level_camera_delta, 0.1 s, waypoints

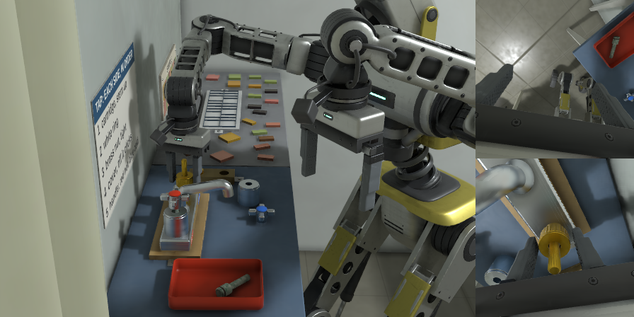R -119 653 1252, 0 100 0, -94 0 33, 48. L 139 411 773, 0 100 0, -56 0 83, 110. Base. Camera 728, 0 43 90, 100 0 0

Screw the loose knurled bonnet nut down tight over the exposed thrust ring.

R500500500500501500462 L500500500 B500500500
